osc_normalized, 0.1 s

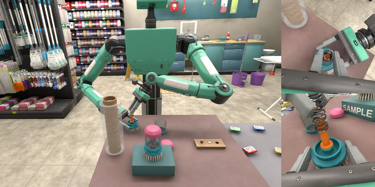R 410 -103 36, 42 86 -29, 89 -45 -1, 75. L 409 -101 131, 30 -55 -78, -87 -49 0, 22. Camera 1229 32 573, -92 -9 -38, -9 100 -3

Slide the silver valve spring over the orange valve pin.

[0.000, 0.000, 0.000, 0.000, 0.000, 0.000, -0.27, 0.000, 0.001, -0.045, 0.000, 0.000, 0.000, 0.64]
